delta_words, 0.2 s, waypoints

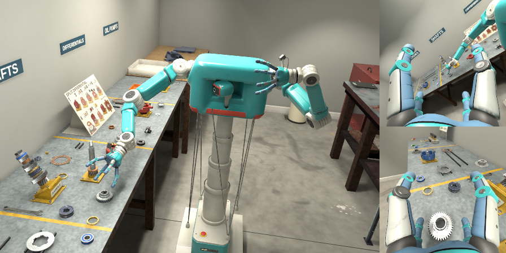R -339 832 1192, -43 38 -82, -50 66 57, 126, tips 0 -70 123, 71 0 123, 0 70 123, -70 0 123. L 316 392 1339, -98 14 12, 10 -12 99, 126, tips 0 73 123, 73 0 123, 0 -73 123, -73 0 123. Base. Camera 957, 3 43 90, 100 -6 0

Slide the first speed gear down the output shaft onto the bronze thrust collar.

R right 0 tipaway 0t500500500i500500500m500500500r500500500 L right 0 tipaway 0 B500500500
